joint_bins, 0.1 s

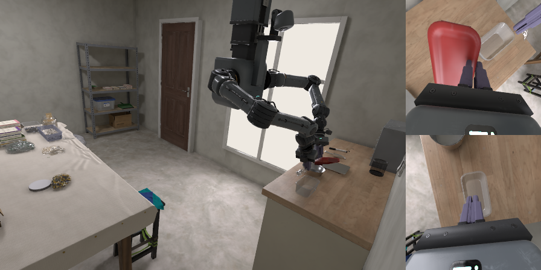R joints 76 21 -99 95 -49 -11 -113, 465 59 283, 11 46 -88, 99 -1 11, 2. L joints 93 64 -124 117 -27 -11 -97, 464 222 296, 35 -42 -84, -76 -65 0, 11. Torso joints 624. Base. Camera 791 -1130 814, -64 68 -34, 70 71 8

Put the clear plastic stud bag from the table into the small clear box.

130 116 124 111 126 140 112 0 128 128 128 128 128 128 128 1 128 128 128 128
